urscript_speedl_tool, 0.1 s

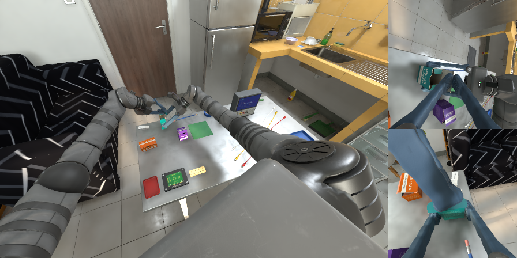R -183 587 581, -73 64 -24, -32 0 95, 51. L -174 505 587, 49 70 52, 70 -67 24, 0. Camera 624, 0 75 66, 100 0 0

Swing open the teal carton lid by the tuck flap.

speedl(in_tool([0.000, 0.000, 0.000, 0.00, 0.00, 0.00]), a=5) # right
rq_move(158) # right
speedl(in_tool([-0.013, 0.020, 0.036, 0.50, -0.05, 0.26]), a=5) # left
rq_move(254) # left
